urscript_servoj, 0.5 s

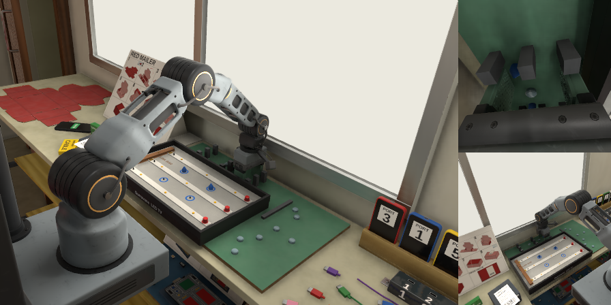R joints -7 55 75 0 50 96, 613 68 26, 0 0 -100, -100 -1 0, 65. Torso joints 538. Base. Camera -227 -667 698, 63 62 -47, 72 -69 6
servoj([-0.1228, 0.9565, 1.3129, 0.0009, 0.8723, 1.6831])
rq_move(78)
set_torso([0.538])
set_base([0.000, 0.000, 0.0000])

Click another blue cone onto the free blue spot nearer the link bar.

rq_move(215)
set_base([0.000, 0.000, 0.0003])
